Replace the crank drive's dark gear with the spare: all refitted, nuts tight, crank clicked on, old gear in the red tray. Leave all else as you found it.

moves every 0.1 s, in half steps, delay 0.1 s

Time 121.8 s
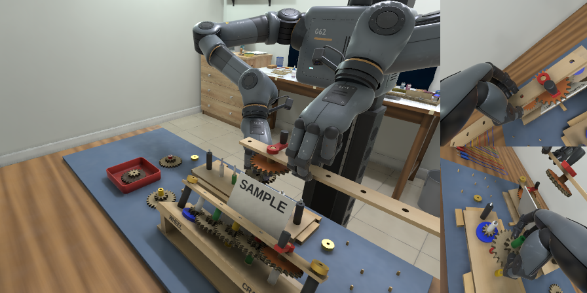C528 R528589383499600500497499400016t517523608i526566610m506545564r486543557e489522487 L538556340499600500573501568024t517473623i525432625m506432625r486457556e647497354

R504500499
hold
hold
R500508500499492496500
R501514501499488493500
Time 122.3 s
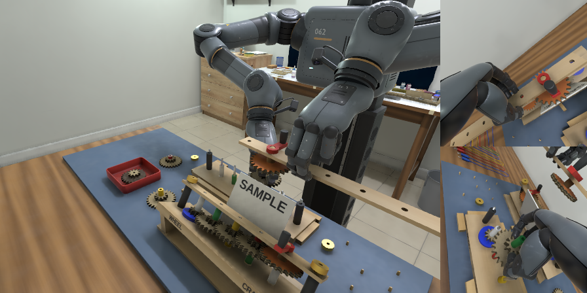C528 R529590382500600499499499400016t517523608i526567610m506545563r486543556e489523487 L537555340499600500573501568024t517473623i525432625m506432625r486457556e647497354

R500516503499492496500
R499516501
R500520500
R500524500
R500526500
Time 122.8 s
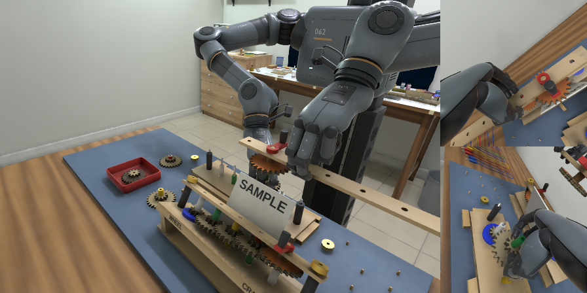C528 R529596383502600498503498400016t517523608i526567610m506545563r486543556e490526487 L537555340499600500573501568024t517473623i525432625m506432625r486457556e647497354

R501526501
R501526501
R500528500
R500526500
R500522500e503508497
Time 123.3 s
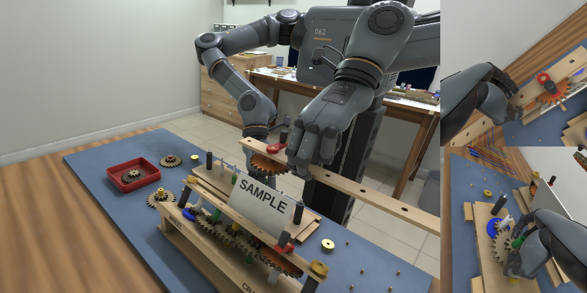C528 R529603383502600498503498400015t517524608i526566610m506545563r486543556e491530487 L537555340499600500573501568024t517473623i525432625m506432625r486457556e647497354

R501514501
R500506500t500503498 Lt504477492i500512496m499512495
R500504500i499492496
Rt500504498
Rt501505498i500491496
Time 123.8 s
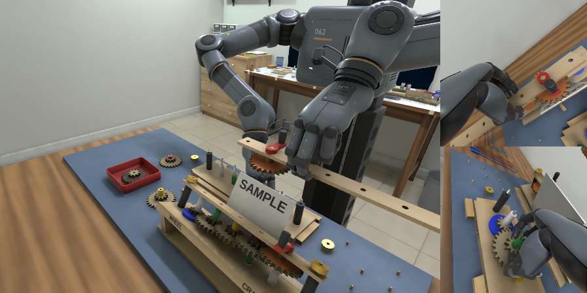C528 R529605383502600498503498400015t517524608i526566609m506545563r486543556e491531487 L537555340499600500573501568024t518473623i525432624m506432624r486457556e647497354

hold
Ri500493497
Rt500501499i500497499
Rt500499500i500501500
Rt500498500i500501500
R500498500t500497500i500502500 Lt501477493i500512497m499511496
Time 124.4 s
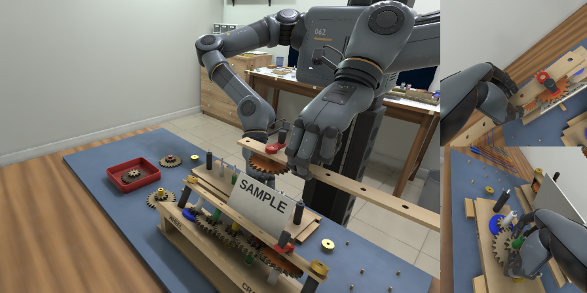C528 R529605383502600498503498400016t517523608i526567609m506545563r486543556e491531487 L537555340499600500573501568024t518473623i525432624m506432624r486457556e647497354

R500486500t500497500i500503500
R500466500t500494500i501508500m500500502r500499502
R500438500i501508500m500500506r500499505
R494416500m500498507r500498506
R475410503m500499507r500498506
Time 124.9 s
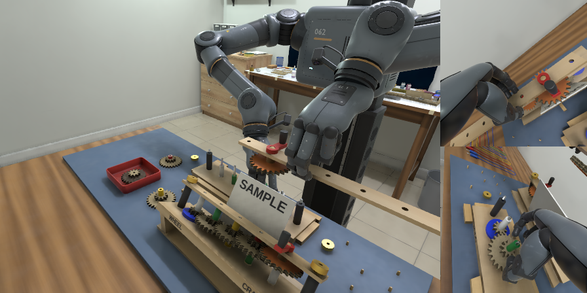C528 R529595383502600498503498400027t517516608i527576609m506544567r487541559e489524488 L537555340499600500573501568024t517473623i525432624m506432624r486457556e647497354

R455412503t501500500m500500506r500499505e486426523
R434426504r500500504
R418440503501502501500
R408458504m500500501
R401476506
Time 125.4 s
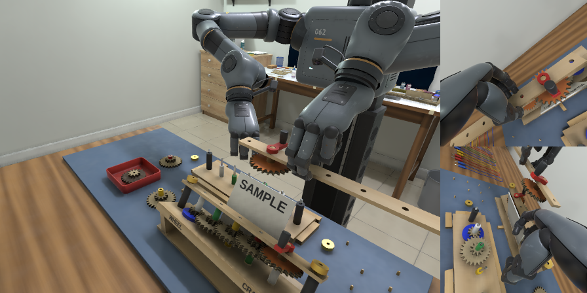C528 R513575384501600498502498400028t517516608i527577609m506544574r487540566e487508495 L537555340499600500573501568024t517473623i525432624m506432624r486457556e647497354

R398490506
R395496506501502501500
R395498506
R397500504500502503500e500496500
R398508506e500504492
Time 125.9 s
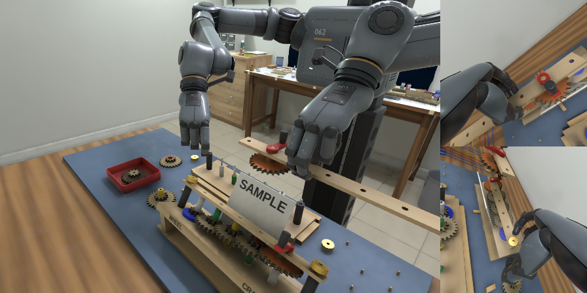C528 R485573385501600499501499400027t517516608i527577609m506544575r487540566e487506498 L537555340499600500573501568024t517473623i525432624m506432624r486457556e647497354

R404522506500502503500e501514490
R424550506e500530480
R446576503
R467594501
R482598501
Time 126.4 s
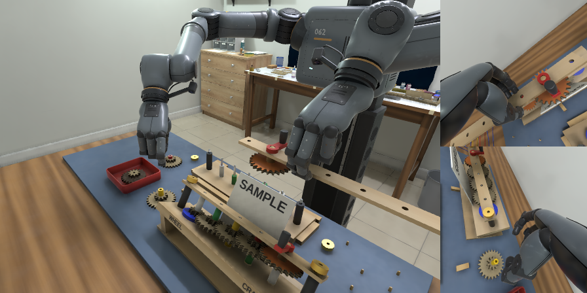C528 R464586386500600499501499400027t517516608i527577609m506544575r487540566e487515493 L537555340499600500573501568024t517473623i525432624m506432624r486457556e647497354

R492582500
R494562500
R497538500e504514484
R500518500e503502494
R500504500
